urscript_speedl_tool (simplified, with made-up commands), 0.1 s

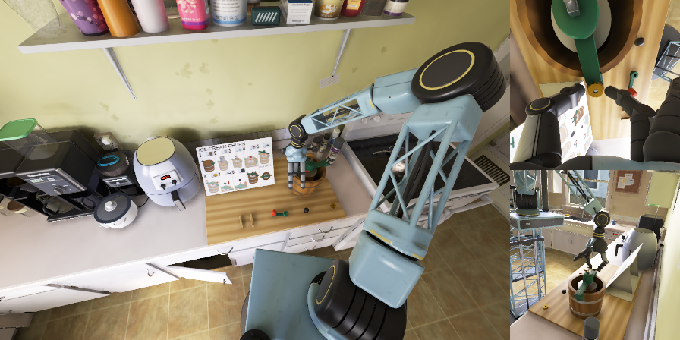R 194 808 619, 0 100 -3, 7 -3 -100, 35, tips 0 -30 176, 30 125 157, 0 28 178, -30 124 157. Camera 1027, 0 80 60, 100 0 0

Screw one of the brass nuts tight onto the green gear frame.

speedl(in_tool([0.004, -0.001, 0.001, 0.00, 0.00, 0.06]), a=5)
rq_move(201)
set_thumb([0.000, 0.024, 0.001])
set_index([0.000, 0.000, 0.000])
set_middle([0.000, -0.031, 0.001])
set_ring([0.000, 0.000, 0.000])
